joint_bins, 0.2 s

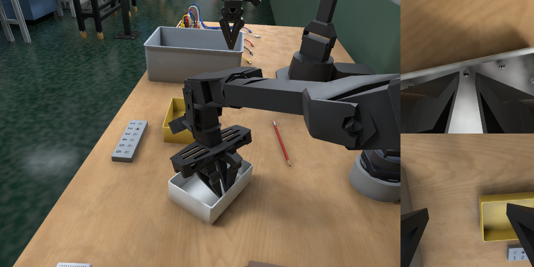R joints 41 -1 97 1 84 39, 323 -237 196, -1 1 -100, -4 100 1, 66. L joints 55 38 74 6 83 7, 307 87 20, -23 16 -96, 71 70 -6, 14. Camera 307 466 427, 9 -80 -59, -99 -13 2

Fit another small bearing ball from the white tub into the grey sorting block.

128 128 128 128 128 128 255 129 128 130 128 126 128 52
